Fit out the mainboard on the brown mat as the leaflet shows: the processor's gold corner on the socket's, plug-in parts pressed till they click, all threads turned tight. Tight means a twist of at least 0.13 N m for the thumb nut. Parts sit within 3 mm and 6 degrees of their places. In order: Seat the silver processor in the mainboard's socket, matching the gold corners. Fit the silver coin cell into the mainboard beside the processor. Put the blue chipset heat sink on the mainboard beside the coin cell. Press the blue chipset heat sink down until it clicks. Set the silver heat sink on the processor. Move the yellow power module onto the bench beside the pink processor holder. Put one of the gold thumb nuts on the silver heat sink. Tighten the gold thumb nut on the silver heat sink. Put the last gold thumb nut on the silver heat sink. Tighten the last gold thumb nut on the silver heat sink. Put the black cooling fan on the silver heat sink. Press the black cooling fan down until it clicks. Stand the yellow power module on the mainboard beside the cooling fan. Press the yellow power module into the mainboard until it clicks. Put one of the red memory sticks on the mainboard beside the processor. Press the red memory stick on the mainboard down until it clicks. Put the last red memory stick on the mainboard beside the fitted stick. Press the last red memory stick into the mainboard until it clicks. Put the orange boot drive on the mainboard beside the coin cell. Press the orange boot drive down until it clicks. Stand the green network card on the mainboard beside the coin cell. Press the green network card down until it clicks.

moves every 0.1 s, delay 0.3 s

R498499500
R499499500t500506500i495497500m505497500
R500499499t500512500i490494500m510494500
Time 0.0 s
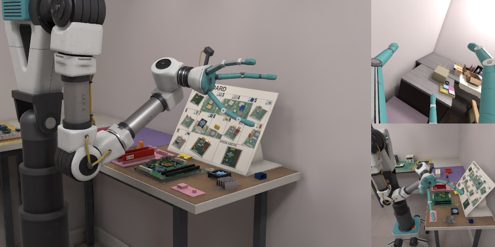C513 R550555564586507449448519417175t500404700i583548700m417548700e431601556

Rt500512500i490494500m510494500
Rt500511500i491495500m509495500
Rt500511500i490495500m510495500
Rt500511500i491495500m509495500
Rt500511500i491495500m509495500
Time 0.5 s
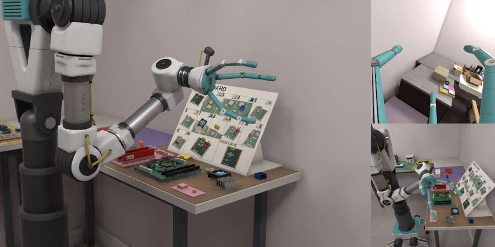C513 R551555564586507449448519417157t500415700i573542700m427542700e431601556

Rt500511500i491494500m509494500
Rt500511500i491494500m509494500
Rt500511500i490494500m510494500
R498498500t500511500i490495500m510495500
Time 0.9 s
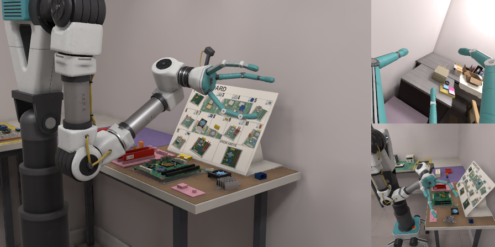C513 R551555564586507449448519417130t500430700i562536700m438536700e431601556

R497497500t500511500i490495500m510495500
Rt500512500i490494500m510494500
Rt500512500i490494500m510494500
Rt500512500i490494500m510494500
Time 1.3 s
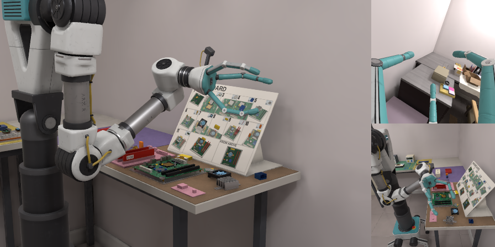C513 R551555564586507449448519417101t500444700i550529700m450529700e432601556

Rt500505500i496497500m504497500
Rt500504500i495497500m505497500
Rt500505499i495497499m505497499
Rt500501500i498499500m502499500 B499501500
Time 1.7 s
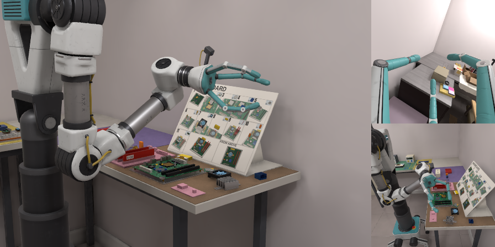C513 R550554564586507449448519417071t500460700i537521700m463521700e431601556

Ri499500500m501500500 B495507500
Rt500498500 B487519500
Ri499500500m501500500 B479532500
B472541500
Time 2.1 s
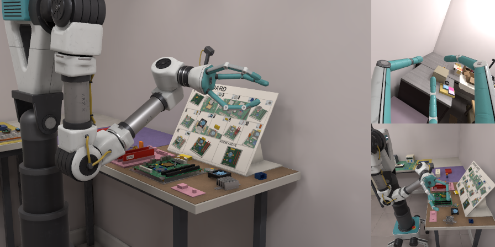C513 R550554564586507449448519417059t500466699i532518699m468518699e431601556

B469545500
B470544500
B474537500
B481526500
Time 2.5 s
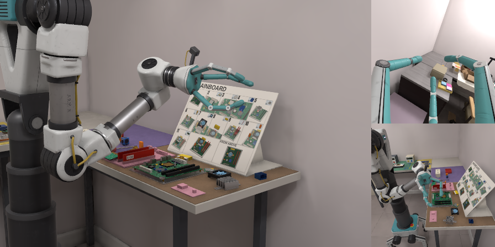C513 R537555566586508449448519417061t500464699i532519700m468519700e417601560

B490512500
hold
hold
hold
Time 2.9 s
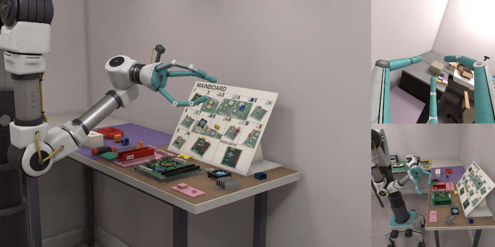C513 R515553573586506449449519416060t500464699i532519700m468519700e397601563

hold
hold
hold
hold
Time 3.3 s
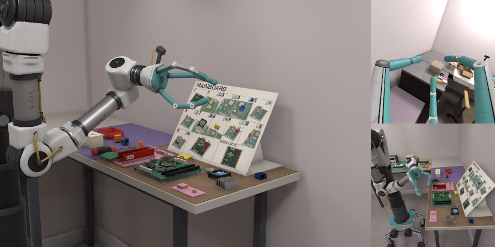C513 R517555570586507449448519417060t500464699i532519700m468519700e397601562

R497498501
hold
hold
hold
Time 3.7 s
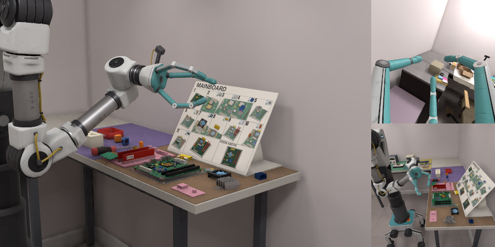C513 R516554571586507449448519417060t500464699i532519700m468519700e397601563

R498502500e501504500
R498508500e501509500
R498516500e501517500
R499523500e500523499
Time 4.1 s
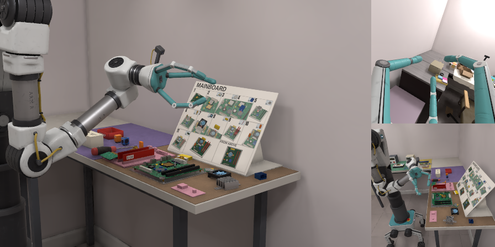C513 R516554571586507449448519417060t500464699i532519700m468519700e397601563

R499530500e498527497
R499533501e498528497
R499532501e498529497
R498530501e500529499
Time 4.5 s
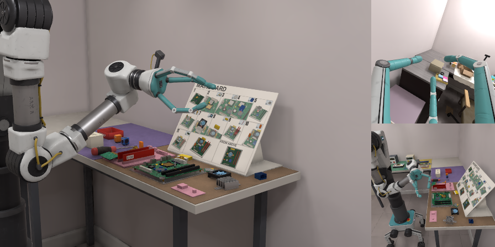C513 R515559571586507449448519417060t500464699i532519700m468519700e396605563

R498529500e500529500
R498528500e500529500
R499527500e501529500
R499526500e502529500
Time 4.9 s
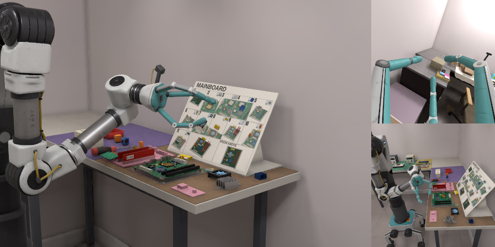C513 R516569571586507449448519417060t500464699i532519700m468519700e396614562

R499527500e502529500
R498528500e500529500
R498528500e501529500
R498529500e500529500
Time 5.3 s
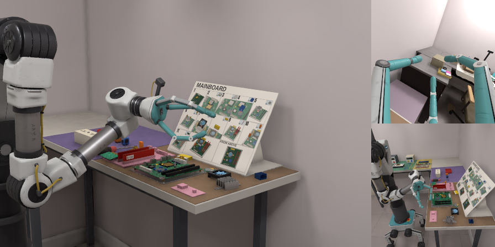C513 R516579571586507449448519417060t500464699i532519700m468519700e396623562

R499528500e501529500
R499527500e501529500
R499524500e502529502
R498520500e505529504
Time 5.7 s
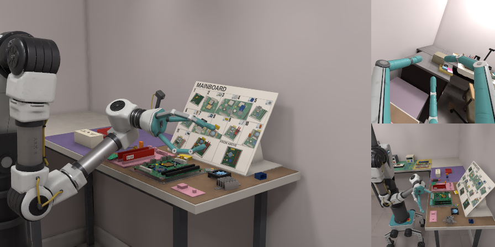C513 R516588571586507449448519417060t500464699i532519700m468519700e396633562

R498513500e505522504
hold
hold
hold
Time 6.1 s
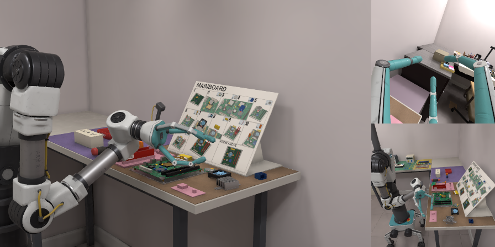C513 R516596571586507449448519417060t500464699i532519700m468519700e396642563

hold
hold
R499499500
hold
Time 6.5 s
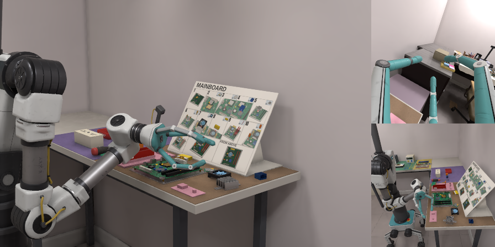C513 R515598571586507449448520417060t500464699i532519700m468519700e397645564

hold
R499498501499499500500
R500495503498499500500
R501492506495497500500
R503488509493496499500e510501492
R504484513490495499500e514501488
R505480516487493499500e518501485
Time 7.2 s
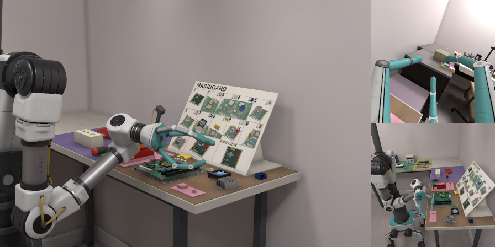C513 R516597572586507449449518416060t500464699i532519700m468519700e397645563

R505477521483492499500e521500483
R505474524480491498500e524500480
R504471528477490497500e527499478
R504468531474490497500e530498475
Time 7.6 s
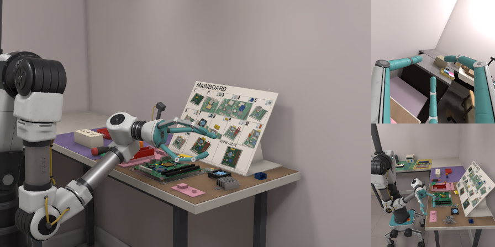C513 R518592576589501454454509412060t500464699i532519700m468519700e401645561

R502467535471489496500e534496473
R499466538468489495500e536493470
R496466542465489494500e539491468
R493466545462490493500e542488466
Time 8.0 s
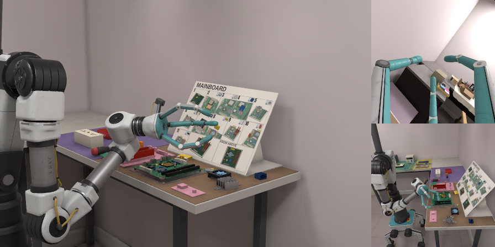C513 R520582586593488465464487408060t500464699i532519700m468519700e408645555

R490468548459491491500e545485465
R486471550456492489500e547481463
R482476551453493487500e548477461
R478480552451494485500e549473460
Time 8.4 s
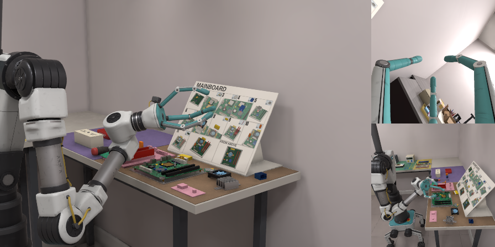C513 R519571600595472484472455415060t500464699i532519700m468519700e420643546

R474485552449496482500e550468459
R471492551448497479500e550463459
R468499550446498476500e551457459
R466506550445499473500e552452461
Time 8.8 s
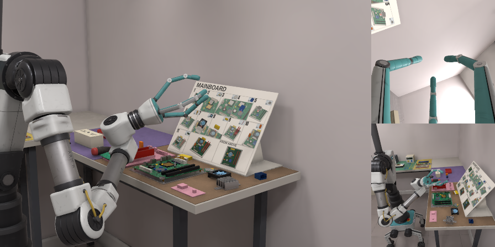C513 R513562618590456509468423445060t500464699i532519700m468519700e435637535

R464512550443500469500e553446465
R462518551442500464500e554440469
R462525552440499458500e555434474
R464533551439498452500e555428479
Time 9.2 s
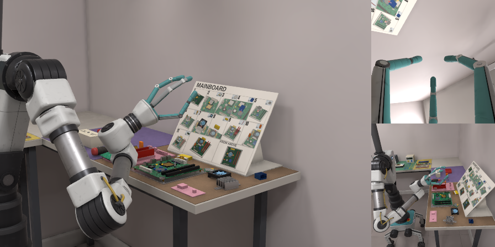C513 R503562636576448539446416493060t500464699i532519700m468519700e451626524

R470540545441498448500e552425483
R479545535444497446500e545424485
R490548524448497446500e537426485
R499548512452497447500e528428484
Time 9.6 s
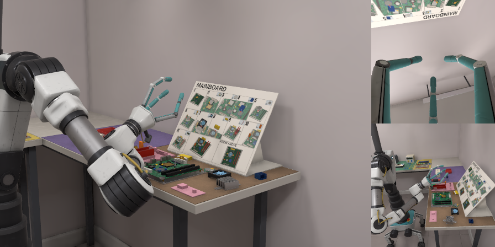C513 R489570655552455572416459535060t500464699i532519700m468519700e468607516

R505545503455495449500e519431483
R505540496458493451500e511437482
R501533493461489454500e505444482
R493526492464485457500e501452483
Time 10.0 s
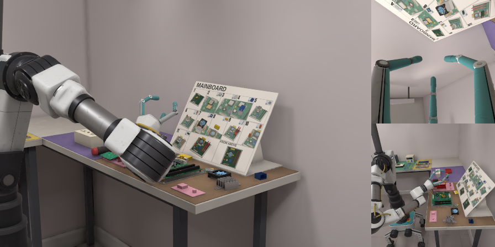C513 R484587664529477593413533536060t500464699i532519700m468519700e481586513

R485518492467481460500e499459486
R479513491469479464500e497466489
R477510489471480467500e498473492
R478509487472481470500e499477494
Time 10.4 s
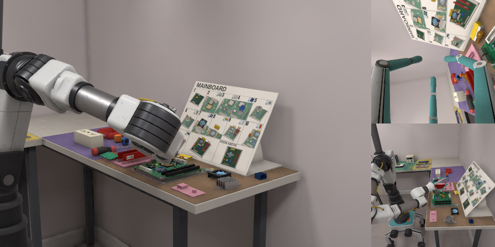C513 R483600663513507599441580502060t500464699i532519700m468519700e484568508

R481508484473483471500
R484507481474484473500
R492507477475487474500
R499506473476489475500
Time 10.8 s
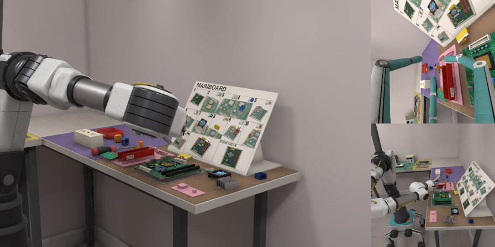C513 R477605658500535594476591466060t500464699i532519700m468519700e483558504

R507504470477491475500
R512502468478493476500
R516500467479495478500
R518498467480497479500
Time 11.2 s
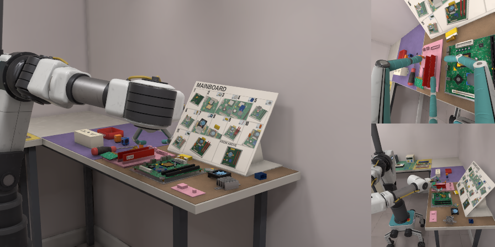C513 R475609650501558582508581442060t500464699i532519700m468519700e482554504

R520495468481499481500
R520494470483500482500
R520492471485501484500
R518491473487501485500
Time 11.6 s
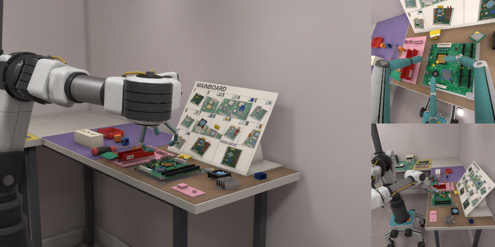C513 R482611638513573567530562427060t500464699i532519700m468519700e481551502

R516491475488501487500
R514491479490502489500
R512492482491502491500
R509493485493502493500
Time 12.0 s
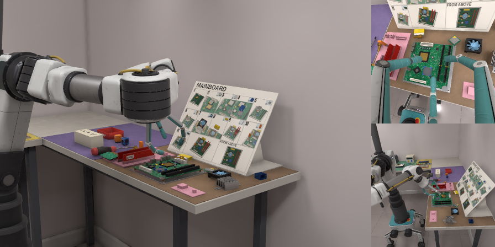C513 R489609629526579555539544419060t500464699i532519700m468519700e480550501

R506494489495501495500
R503495493496501496500
R501497496
hold
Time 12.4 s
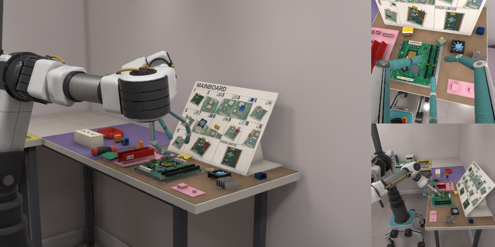C513 R494607622535581547541532415060t500464699i532519700m468519700e480549500

hold
R499498500500500500500
hold
hold
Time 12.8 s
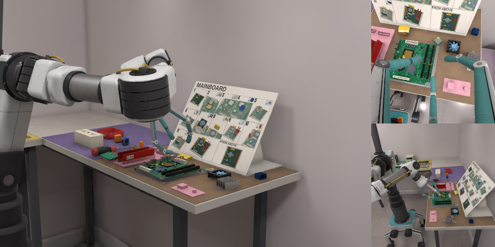C513 R495606621538581545541529414060t500464699i532519700m468519700e480549500

R499489501
R501481503499500501500t500502500i498498500m502498500
R511485511494499503500t500505500i496497500m504497500
R524499522488497506500i496497500m504497500
R537517533482495509500t500504500i496498500m504498500
R547531541478494512500t500511497i485492496m515492496
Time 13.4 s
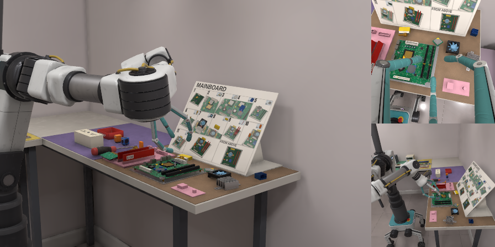C513 R495604621537581545541529414059t500464699i531518700m469518700e480548501

R551539545476493514500t500502500i498499500m502499500
R552543546475492514500e535524593
R549541544477492514500i507504502m493504502
R545538540479493512500
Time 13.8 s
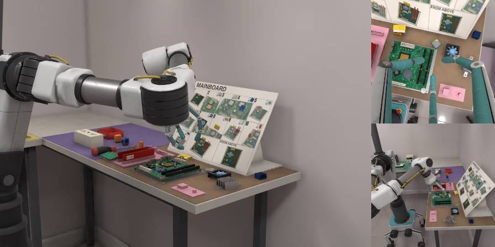C513 R505607628528590533543519412042t500472699i524514699m476514699e492555518

R534532530484495509500
R523526520489497506500
R512517510
hold
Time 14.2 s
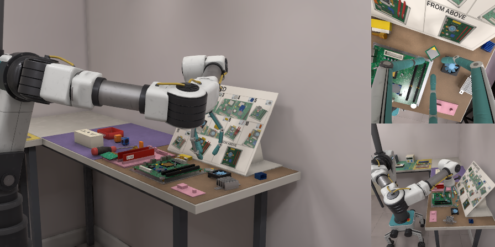C513 R520622641511599510549503413046t500471699i525515700m475515700e501562547

hold
hold
hold
hold
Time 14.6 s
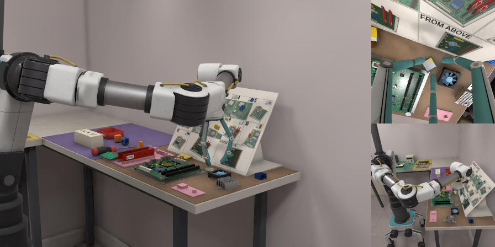C513 R526629645505600500551497414046t500471699i526515700m474515700e502564559

R499500500500500499500
R498501499500501498500
R498503499500502497500
R498505498501502497500
R498506499
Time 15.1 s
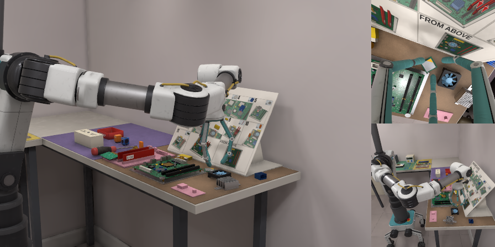C513 R526629646506600500551497414046t500471699i526515700m474515700e503565559

R498506499
R498505499
R498505500
R499506500
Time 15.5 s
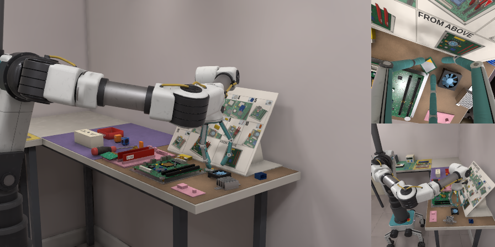C513 R526631645508600501549496413046t500471699i526515700m474515700e502565558

R499506500
R499506500
R498506500
R498505500
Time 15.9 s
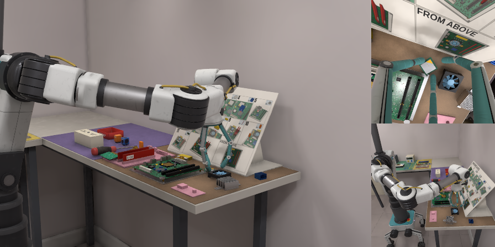C513 R526633645509600501549496413046t500471699i526515700m474515700e502566557

hold
R499498500
Rt500499500
hold
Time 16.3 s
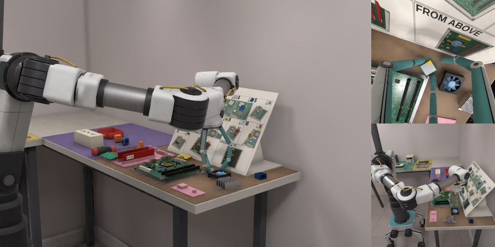C513 R526635645508600501549496413046t500471699i526515700m475515699e502567557

hold
hold
hold
Rt500505500i496497500m504497500
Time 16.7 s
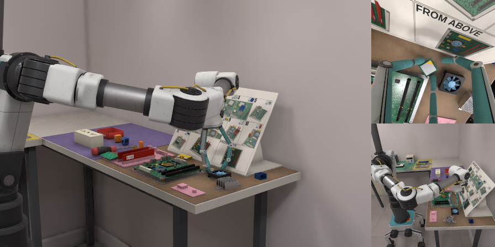C513 R526635645508600501549496413047t500470699i526515700m475515699e502567557

Rt500510500
R498499501t500504500i496497500
Rt500505500i495498500m504498500
Rt500499500i495498500m500499500
R499499500t500505499i496498499m504497499
Rt500506498i496497498m506495498
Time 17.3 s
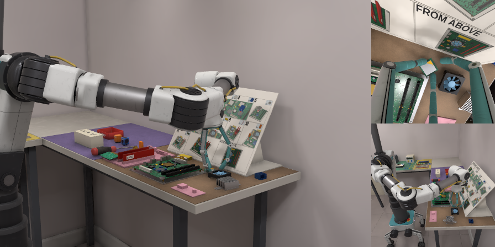C513 R526635645508600501549496413037t500477699i522512700m478513699e502567557

Rt500507499i496497498m508494498
Rt500506499m506495498
hold
hold
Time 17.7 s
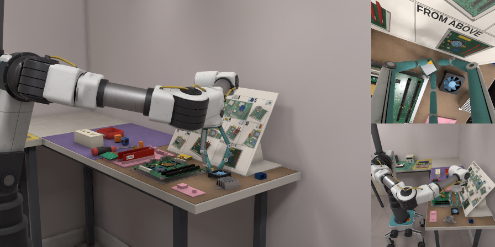C513 R526634645508600501549497413030t500478699i516509699m480513699e502567557

hold
R499490500
R498482498
R495476489500498500500
R491477477500496501500
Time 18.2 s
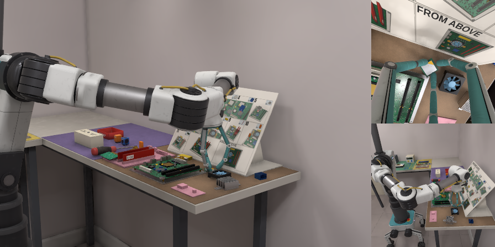C513 R526634645508600501549497413027t500479699i514508697m480513699e502567557

R487483460499493503500
R483490447499491504500
R480495438499490505500
R479498436499489505500
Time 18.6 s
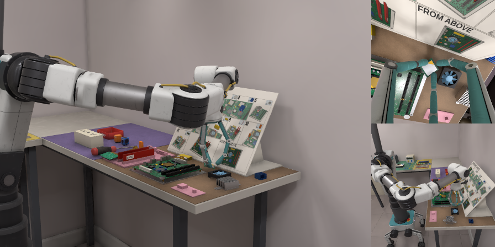C513 R525629643508600501550497414027t500480699i514508697m481513699e502564554

R482504445499491504500
R485510457499493504500
R490516474
R494518487
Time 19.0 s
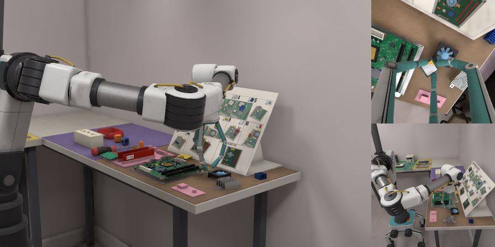C513 R520627625504600501559498419027t500480699i514507697m481513699e499562537

R497514495
hold
R499503500500499500500
R499500500
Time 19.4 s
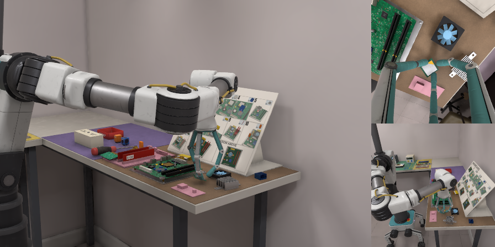C513 R516631614501600500564500423027t500480699i514507697m481513699e496562527

hold
hold
hold
R499501500
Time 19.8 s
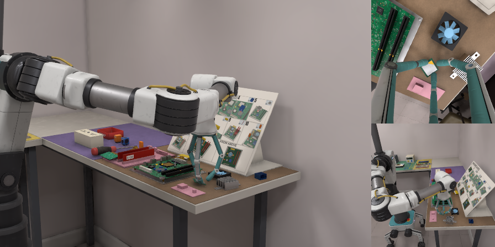C513 R516634613500600500564500424027t500480699i514507697m481513699e495562527

R499503500
R499505500
R499505500
R499504500
R499497500
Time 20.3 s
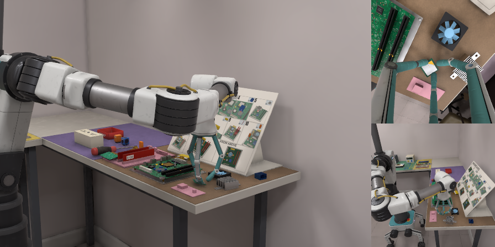C513 R516634613500600500565500424027t500480699i514507697m481513699e495562527

hold
hold
hold
hold
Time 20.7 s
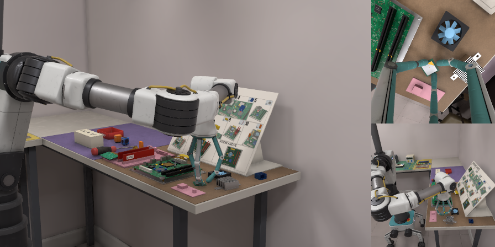C513 R516635613500600500565500424027t500480699i514507697m481514699e495563527

hold
Rt500503499i501501500m504495499
Rt500498500i505503501m500497500
Rt500492501i510506502m495500501
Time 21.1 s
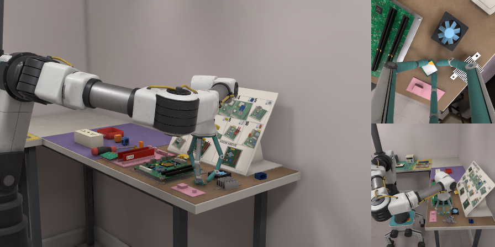C513 R516635613500600500565500424027t500480699i514507697m481514699e495563527

Rt500491501i511506502m494501501
Rt500493500m494503500
Rm497501500
Ri501501500
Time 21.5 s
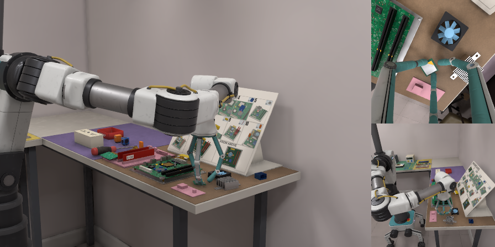C513 R516634613500600500565500424033t500477699i519510698m480513699e495563527

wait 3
R498488500
R498479500500503500500
R498475501500511500500
R497479501500522500500
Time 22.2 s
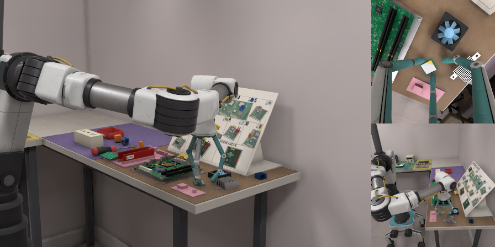C513 R516634613500600500565500424047t500470699i526515700m474515700e495563527

R497487502500532500500
R497492502500538500500
R497496502500542500500
R496498502500543500500
